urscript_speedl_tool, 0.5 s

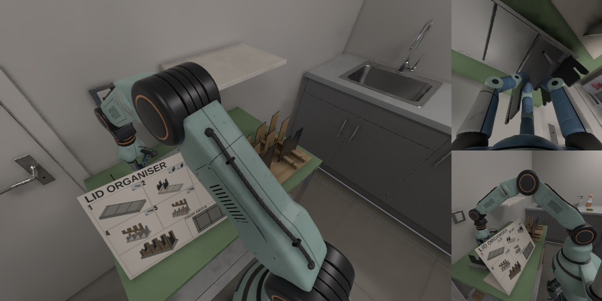R -328 570 463, -6 100 5, -72 -1 -69, 0, tips 0 -9 146, 5 4 145, -5 4 145. Base. Camera 685, 0 72 70, 100 0 0

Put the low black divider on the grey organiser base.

speedl(in_tool([0.000, -0.007, 0.023, 0.01, 0.04, -0.02]), a=5)
rq_move(176)
set_thumb([0.000, 0.000, 0.000])
set_index([0.000, 0.000, 0.000])
set_middle([0.000, 0.000, 0.000])
set_base([0.000, 0.000, 0.000])
